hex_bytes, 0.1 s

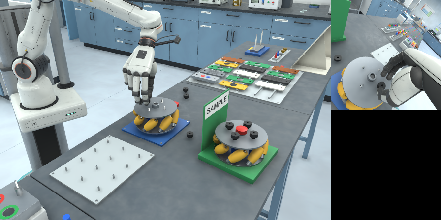R -85 496 1001, -2 100 -4, -29 -4 -96, 37, tips 23 37 176, 33 95 177, 9 96 177, -14 57 89, -30 56 80. Camera 616, -1 48 87, 100 2 0

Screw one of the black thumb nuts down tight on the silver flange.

8067ED80E80D8097A0D558008008008008008008008008008018007F2800800800
